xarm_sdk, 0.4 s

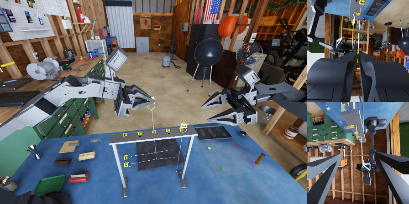R 268 -150 448, -2 92 -40, -100 -3 -2, 66. L 241 35 504, 36 -86 -35, 92 39 1, 1. Head 4 32. Camera -71 6 691, 85 6 -53, 7 -100 0
right.set_servo_cartesian([267.7, -150.5, 447.8, -177.6, 66.4, -86.2])
right.set_gripper_position(848)
left.set_servo_cartesian([240.6, 34.7, 504.0, 178.6, 69.4, 111.5])
left.set_gripper_position(8)
head.move(4.1, 31.9)

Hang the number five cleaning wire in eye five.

right.set_servo_cartesian([267.7, -150.5, 447.7, -177.8, 66.3, -86.3])
left.set_servo_cartesian([247.2, 22.0, 424.7, 178.7, 64.5, 110.8])
left.set_gripper_position(3)
